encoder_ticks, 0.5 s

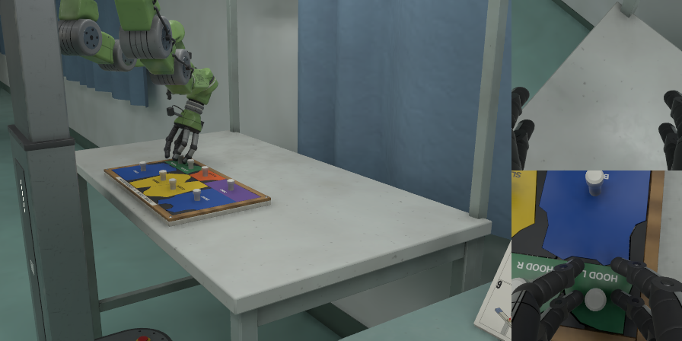R joints -48 24 25 34 65 -131 -4, 313 165 47, -45 -9 -89, -18 98 0, 26, tips 18 -20 151, 18 22 151, -18 22 150, -18 -23 150. L joints 34 -18 75 50 28 -99 126, 504 492 187, 32 26 -91, 63 -78 0, 126, tips 18 74 147, 18 -74 146, -18 -74 147, -18 75 146. Torso joints 799. Base. Camera -347 -1484 491, 48 83 -27, 86 -50 -2
1502,2319,2329,2432,2783,555,2005,26,18,-20,151,18,22,151,-18,22,150,-18,-23,150,2432,1843,2904,2613,2371,919,3477,126,18,74,147,18,-74,146,-18,-74,147,-18,75,146,799,0,0,2048

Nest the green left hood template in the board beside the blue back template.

1503,2314,2331,2434,2784,554,2005,126,18,-76,147,18,74,147,-18,80,144,-18,-79,144,2431,1840,2906,2615,2371,918,3479,126,18,74,147,18,-75,147,-18,-74,147,-18,75,146,799,0,0,2048
